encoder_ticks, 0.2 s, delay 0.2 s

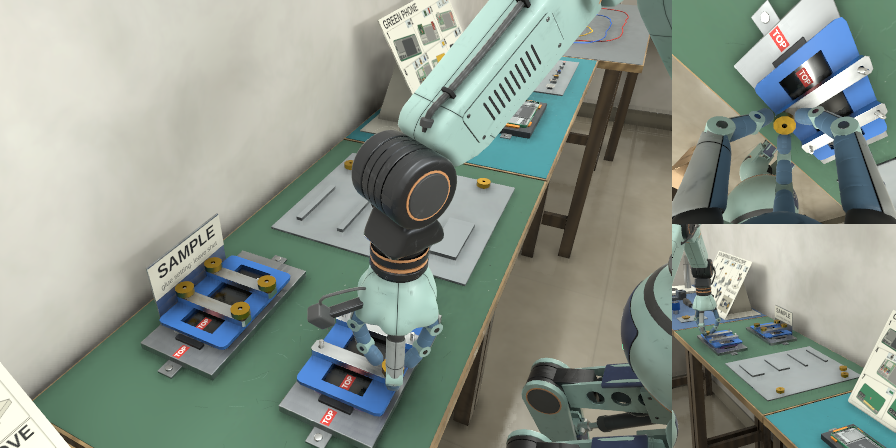R joints -52 25 100 -12 49 127, 297 388 56, 0 -1 -100, 39 -92 1, 29, tips 0 -22 147, 20 12 147, -19 11 147. Torso joints 146. Base. Camera 137 805 554, 40 -73 -56, -88 -47 -2
1459,2328,3186,1906,2606,3490,29,0,-22,147,20,12,147,-19,11,147,146,0,0,2048

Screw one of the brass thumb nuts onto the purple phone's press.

1462,2328,3187,1911,2605,2900,31,0,-23,147,21,12,147,-20,12,147,146,0,0,2048
